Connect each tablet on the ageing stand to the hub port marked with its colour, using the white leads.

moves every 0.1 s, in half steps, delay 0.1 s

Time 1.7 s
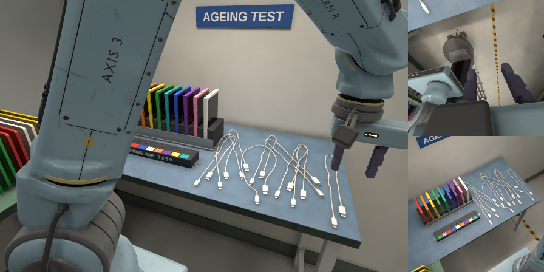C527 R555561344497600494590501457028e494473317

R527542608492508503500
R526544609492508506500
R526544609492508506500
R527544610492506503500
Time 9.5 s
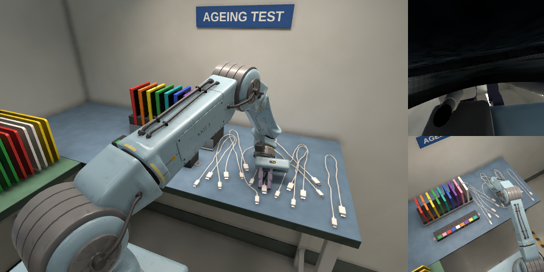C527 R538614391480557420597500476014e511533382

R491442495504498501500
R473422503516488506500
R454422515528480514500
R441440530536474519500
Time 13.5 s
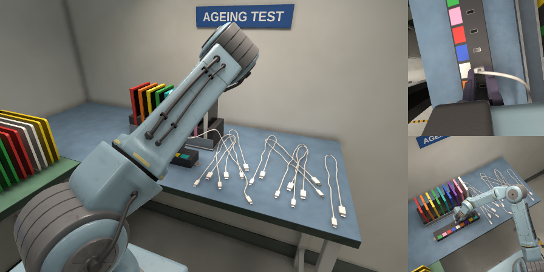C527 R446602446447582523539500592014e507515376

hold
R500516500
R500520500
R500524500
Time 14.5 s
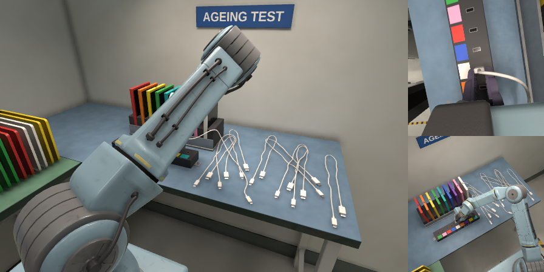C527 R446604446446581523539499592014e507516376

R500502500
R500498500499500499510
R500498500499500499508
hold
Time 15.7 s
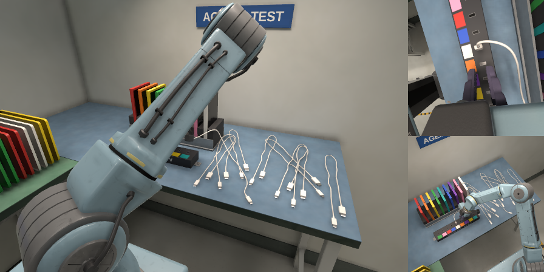C527 R459594438455588516547508588018e505503366

R578502452459528480500
R577502453458528478500
R577504453459528477500
R577504450459528477500
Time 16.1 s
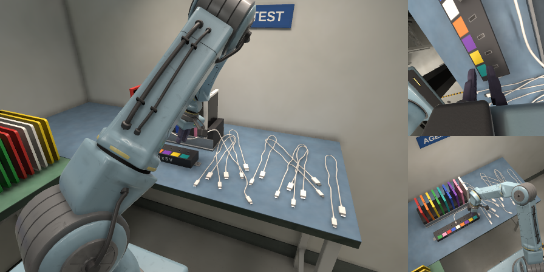C527 R476595428470595496567523570018e499496365

R577504450458528478500
R575504452458528478500
R574506451461528478500
R574506451461528478500
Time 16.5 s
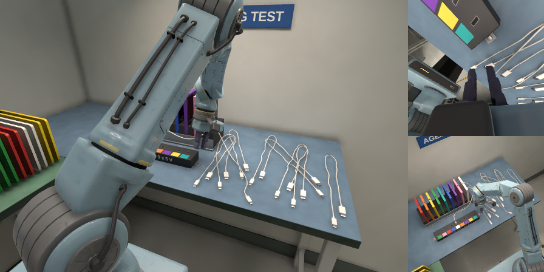C527 R492595418482595473584529546018e496497368

R574506451458528478500
R574506451458528478500
R574508451458528478500
R572510452458528478500
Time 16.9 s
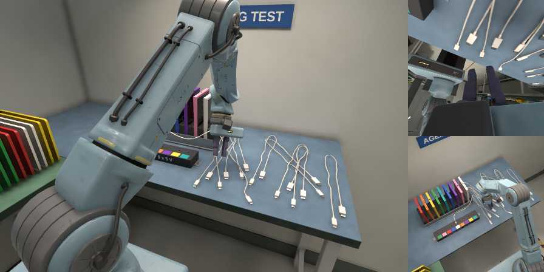C527 R508596407488585449595524518018e497502373

R572510452458528478500
R571510454461526478500
R567512455462524479500e525554523
R560514460465522482500
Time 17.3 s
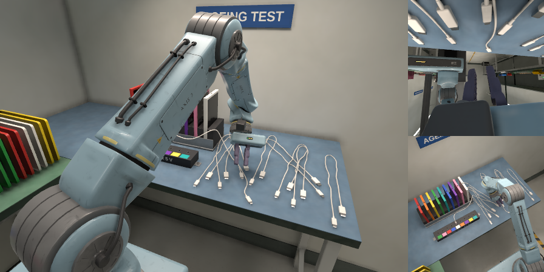C527 R523598397488568428599510493018e501513379

R542526471477516487500
R522536485487510494500
R509526492494504497500
R504510498
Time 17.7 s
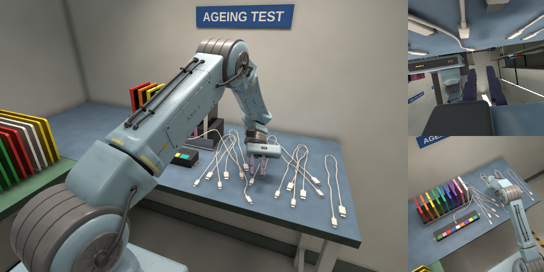C527 R531604391484558420598501481018e505521381

hold
hold
R492506488500488500500
R483512474500474500500
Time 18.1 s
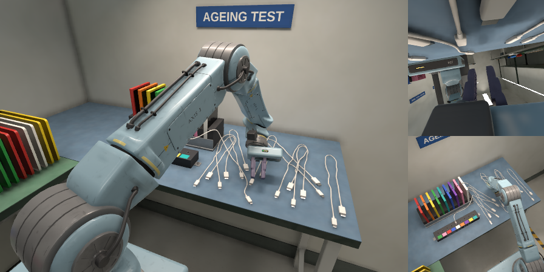C527 R531604391485558420598500482018e504521381

R477518463500460500500
R476524457500452500500
R475530459500454500500
R478532464500460500500
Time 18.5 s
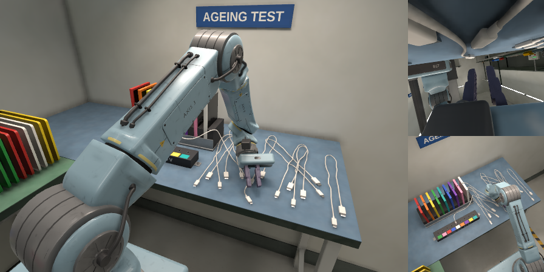C527 R526609383510557419599500512018e498514381

R485528478500474500500
R494520492500490500482
R501514499
hold
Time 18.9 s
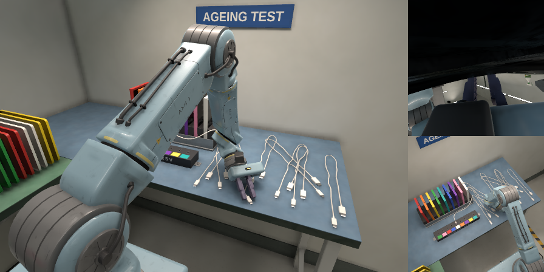C527 R524614379523557421596500528015e497514382

R496504499500502500500
hold
hold
hold
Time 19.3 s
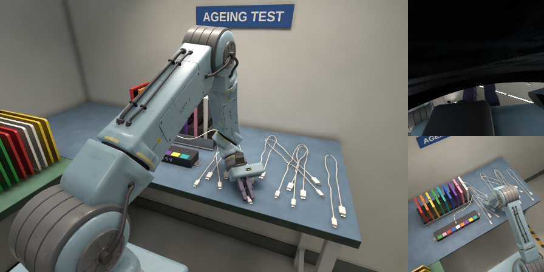C527 R524614379523557421596499528011e497514382

hold
R496478496
R493446496503500503500
R492410506509496508500
R488392522516492515500e478410437
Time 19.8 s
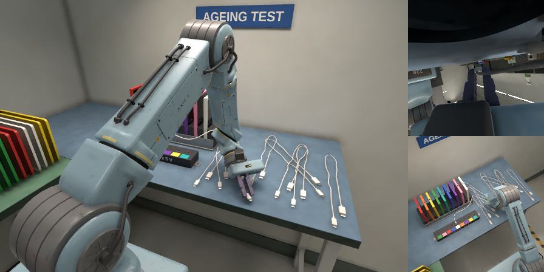C527 R523606378523559422596501528011e494505377

R487392542525486523500e479412427
R485396559533482529500e479424427
R482404568534480531500e482440436
R483406570536480532500
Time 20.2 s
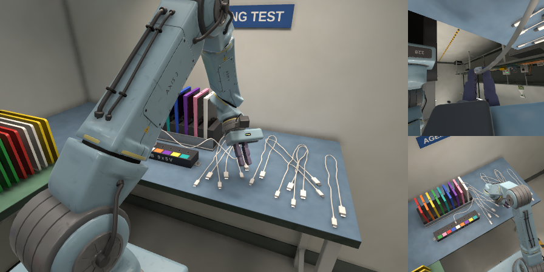C527 R520583389518577439591511540011e489488362

R484408572537480533500
R483408576537480533500
R482414577536478532500
R479418583537478533500
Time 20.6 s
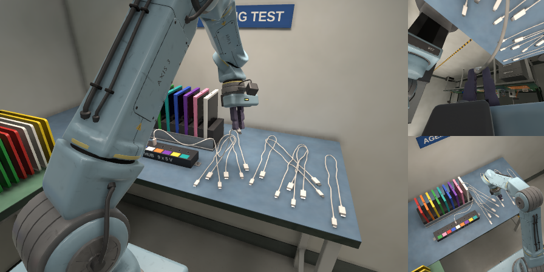C527 R516563405505593464579518558011e488481353

R479428589537480533500
R480436592537480533500
R477446600537480533500
R475456606537480533500
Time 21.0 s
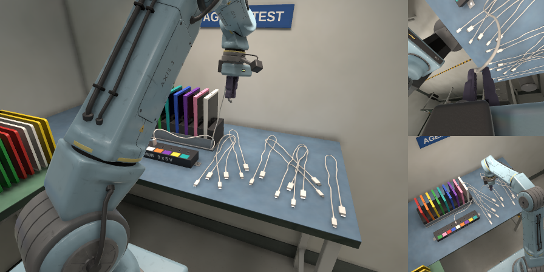C527 R511547424486598490564517575011e492484354

R474470616536480532500
R474480622536480532500
R475492617534482531500
R475498612533484529500
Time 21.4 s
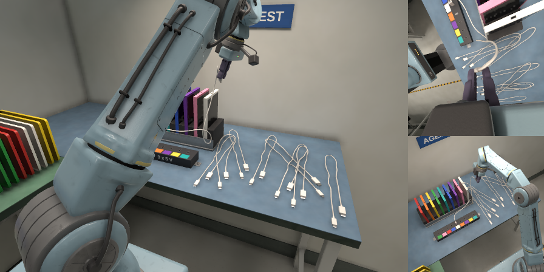C527 R506540448463592511548509587011e499498367

R480524595525486523500
R484562575518490516500
R493574547508496509500
R497560524
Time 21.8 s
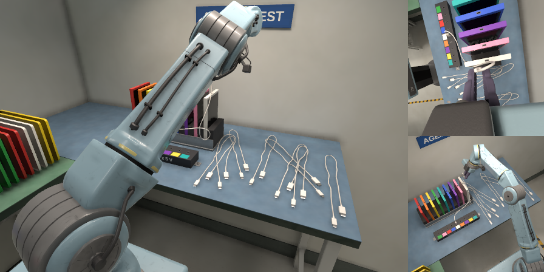C527 R502547466448583522538500592011e502514379

R499534510
R500514503
hold
hold
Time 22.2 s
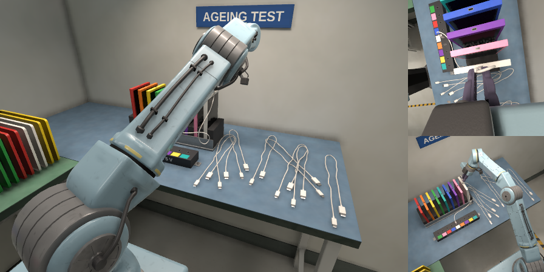C527 R502553468447582522539500592011e502516380

hold
R500502500
R499508501
R499516501501500501500
R499520501
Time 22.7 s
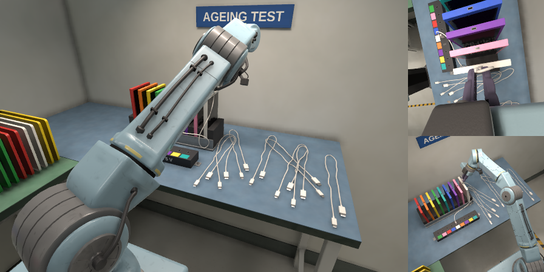C527 R501555469447582522539500592011e503517380

R501520501
R500516500
R500512500
R501510499
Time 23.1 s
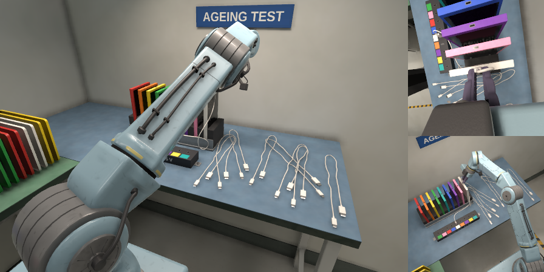C527 R501558469447582522539500592011e504517379

R500514500
R500518500
R500522500
R500522500
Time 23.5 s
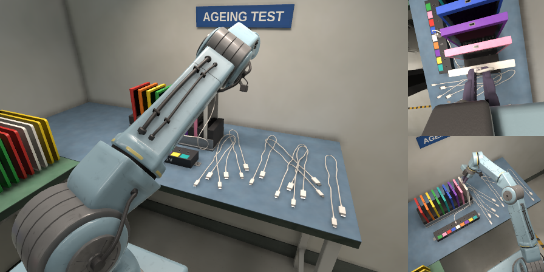C527 R501559469447581524539499592011e504517379

hold
hold
R500520500
R500524500
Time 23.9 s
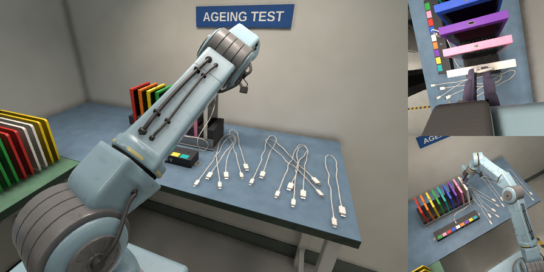C527 R501560469447581524539499592011e505517379

R500526500
hold
hold
R500516500
R500506500
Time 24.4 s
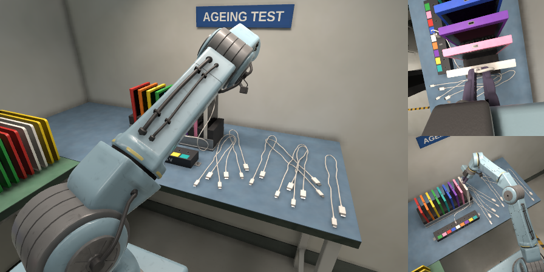C527 R502560469446581524539498592011e505517379

R497502500
R497500500497500497510
R500498500499500499508
hold
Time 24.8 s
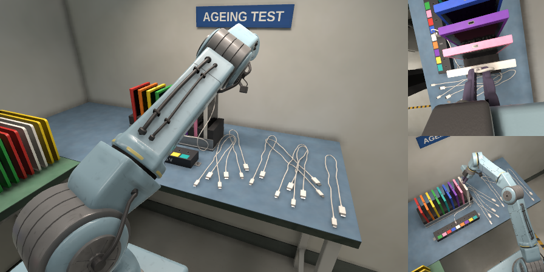C527 R501560469447582522539500592015e504517379

hold
R501496499
R515474492
R527456479499502499506
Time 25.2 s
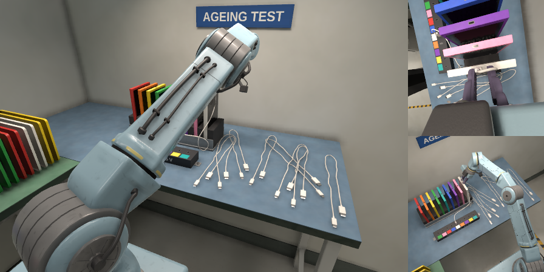C527 R502559468447582522539500592019e504517379

R526474450488508495500
R517502427478516488500
R513522410471520485500e502426435
R507540399466524481500e491428438
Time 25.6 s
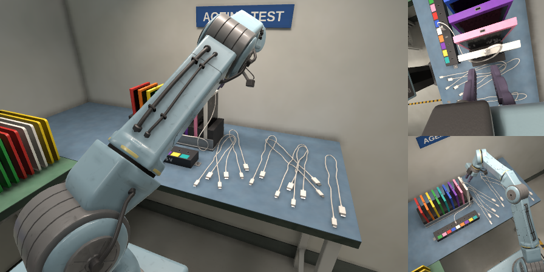C527 R507556456454587517547507588025e505505369

R503554395462526479500e479436449
R500558390459528477500e471444461
R504558394458528475500
R508558405456528477500
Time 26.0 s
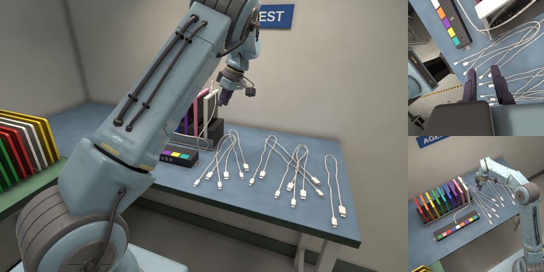C527 R508567433470595499565521573025e500492359

R510556420456528477500
R512556433456530477500
R514554445458530475500
R516554458458528475500
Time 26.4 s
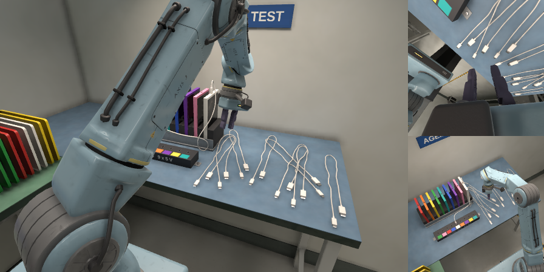C527 R510579416483595473583528548025e495492363

R517554467456528477500
R518554473455528476500
R519550479456528477500
R514550488458528475500
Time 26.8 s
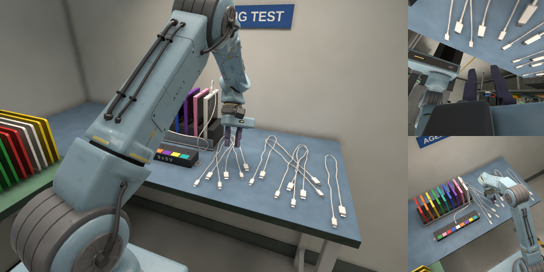C527 R514590409491584447595523520025e494503376

R506548503459528477500
R489544528461528478500
R476540548464524481500
R474530550471518485500
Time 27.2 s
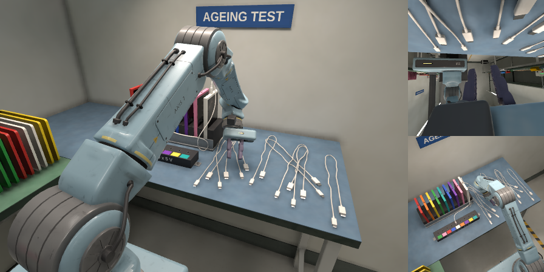C527 R514600412490567426599508494025e490523391

R478524539478514488500
R488512519
R495504506
R500498500500500500500
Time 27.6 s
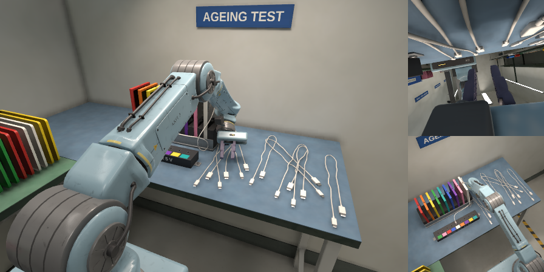C527 R510604419488557419599500485025e487533397

hold
hold
R501506490501498501497
R500514479503498500500
